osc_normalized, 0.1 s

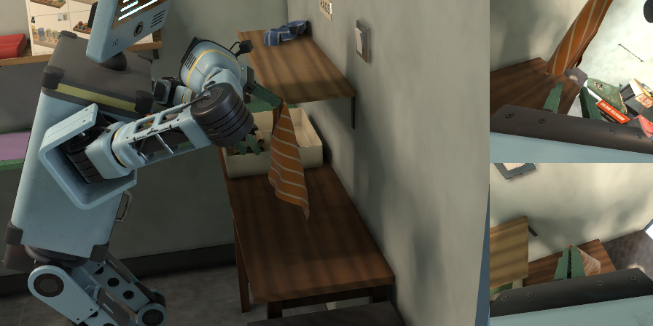R 474 -120 410, 80 -10 -59, -13 -99 0, 3. L 420 29 217, 26 -93 -25, -90 -33 28, 34. Base. Camera 252 -1578 994, 8 89 -45, 99 -13 -8

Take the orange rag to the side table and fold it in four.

[0.010, -0.003, -0.007, -0.001, -0.014, -0.049, 0.91, 0.012, -0.059, 0.016, 0.019, -0.079, -0.044, 0.39, 0.000, 0.000, 0.000]
